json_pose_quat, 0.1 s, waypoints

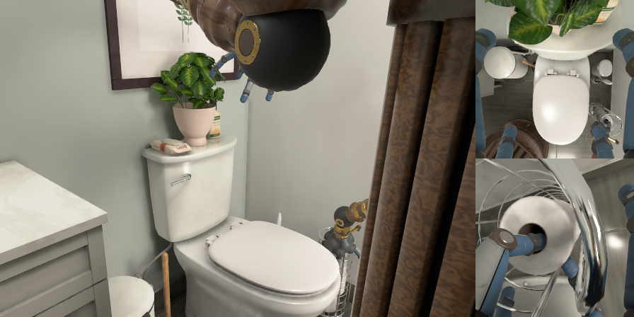R 759 -332 293, 32 -16 -93, -84 41 -36, 33, tips 0 -27 179, 116 0 177, 0 26 179, -116 0 177. L 816 97 1037, 31 34 -89, 95 -17 26, 195, tips 0 109 179, 110 0 179, 0 -109 179, -110 0 179. Camera -375 420 1167, 92 -24 -31, -25 -97 2
{"right": {"position": [0.759, -0.332, 0.293], "rotation": [0.096, -0.520, 0.834, -0.155], "gripper": 0.033, "thumb": [0.000, -0.027, 0.179], "index": [0.116, 0.000, 0.177], "middle": [0.000, 0.026, 0.179], "ring": [-0.116, 0.000, 0.177]}, "left": {"position": [0.816, 0.097, 1.037], "rotation": [0.025, -0.728, -0.644, -0.232], "gripper": 0.195, "thumb": [0.000, 0.109, 0.179], "index": [0.110, 0.000, 0.179], "middle": [0.000, -0.109, 0.179], "ring": [-0.110, 0.000, 0.179]}}

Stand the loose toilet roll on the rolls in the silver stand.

{"right": {"position": [0.760, -0.331, 0.294], "rotation": [0.096, -0.521, 0.834, -0.153], "gripper": 0.044, "thumb": [0.000, -0.035, 0.178], "index": [0.127, 0.000, 0.171], "middle": [0.000, 0.035, 0.179], "ring": [-0.127, 0.000, 0.171]}, "left": {"position": [0.817, 0.098, 1.037], "rotation": [0.029, -0.728, -0.644, -0.233], "thumb": [0.000, 0.109, 0.180], "index": [0.110, 0.000, 0.178], "ring": [-0.109, 0.000, 0.179]}}
